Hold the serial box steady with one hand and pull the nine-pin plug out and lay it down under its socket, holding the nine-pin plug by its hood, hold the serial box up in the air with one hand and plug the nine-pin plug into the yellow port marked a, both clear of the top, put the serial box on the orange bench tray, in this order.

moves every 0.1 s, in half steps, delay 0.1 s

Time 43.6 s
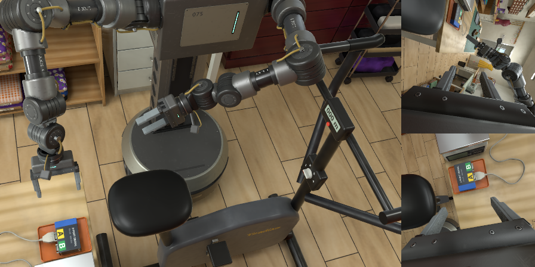C556 R438819398510594467405500470101e418712467 L493793443416535459469406485056e607736473

hold
hold
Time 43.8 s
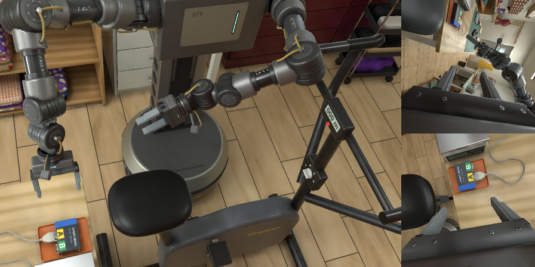C556 R438819398510594467405500470101e418712466 L493793443416535459469406485056e607736473

done
